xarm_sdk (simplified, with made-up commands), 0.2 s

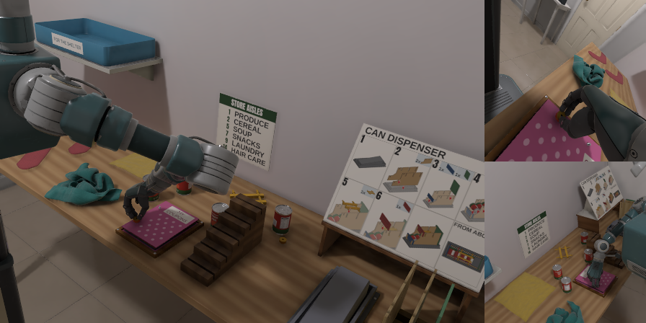R 327 -3 51, -1 0 -100, -36 93 0, 7, tips 14 41 122, 23 63 124, 6 63 125, -10 40 60, -21 39 55. Base. Camera -226 -974 861, 63 62 -47, 73 -68 10
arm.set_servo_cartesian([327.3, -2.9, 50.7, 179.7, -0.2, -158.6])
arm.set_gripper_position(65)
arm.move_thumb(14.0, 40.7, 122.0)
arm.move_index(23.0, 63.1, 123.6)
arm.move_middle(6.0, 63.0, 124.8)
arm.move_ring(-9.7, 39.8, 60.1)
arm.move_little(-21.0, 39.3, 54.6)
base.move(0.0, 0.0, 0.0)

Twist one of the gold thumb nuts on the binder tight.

arm.set_servo_cartesian([326.4, -2.7, 48.5, 179.7, -0.3, -177.0])
arm.set_gripper_position(0)
arm.move_thumb(18.0, 60.1, 113.0)
arm.move_index(22.0, 55.6, 121.7)
arm.move_middle(5.8, 51.4, 119.7)
arm.move_ring(-9.8, 39.9, 58.6)
arm.move_little(-20.9, 40.3, 52.5)
base.move(0.0, 0.1, 0.0)
